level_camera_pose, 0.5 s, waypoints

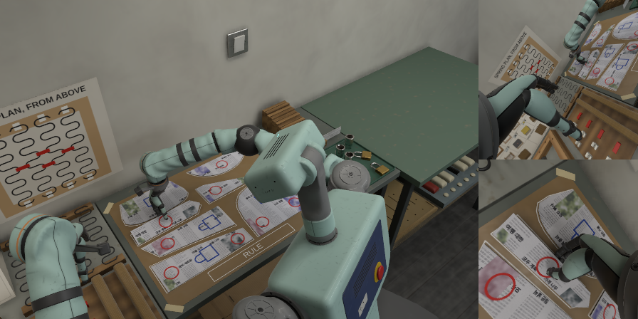R -274 979 865, 34 82 -46, -51 57 64, 15, tips 12 26 105, 18 53 106, 3 53 106. L -328 659 478, 0 100 0, 30 0 -95, 81, tips 13 10 103, 18 -89 104, 3 -90 105. Base. Camera 1800, -2 65 76, 100 3 0
R432745466534582454449557564015t500500500i500500500m500500500 L418665370500600500530500405081t500500500i500500500m500500500 B500500500

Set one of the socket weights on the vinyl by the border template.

R428733471529587459446550568016
